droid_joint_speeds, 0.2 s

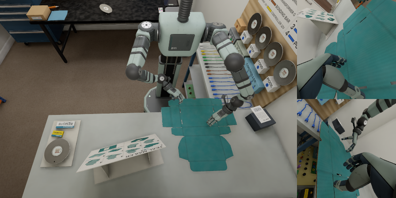R joints 88 15 21 127 -58 49 -121, 359 9 913, 33 23 -92, 51 77 38, 44, tips 13 11 105, 18 67 105, 4 67 105, -10 68 102. L joints 103 -1 -37 87 -64 4 -56, 501 248 900, 0 8 -100, -48 87 7, 81, tips 13 11 103, 18 -89 104, 4 -90 105, -11 -90 102. Torso joints 830. Base. Camera 909 -198 1874, -50 0 -86, 0 100 0

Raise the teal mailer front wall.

[-0.65, -0.04, 0.11, -0.13, -0.66, -0.76, -1.25, 0.46, 0.000, 0.000, 0.000, 0.000, 0.000, 0.000, 0.000, 0.000, 0.000, 0.000, 0.000, 0.000, -0.21, 0.05, 0.10, -0.62, -0.39, -0.46, -0.27, 0.00, 0.000, 0.000, 0.000, 0.000, 0.000, 0.000, 0.000, 0.000, 0.000, 0.000, 0.000, 0.000, -0.012, 0.000, 0.000, 0.00]
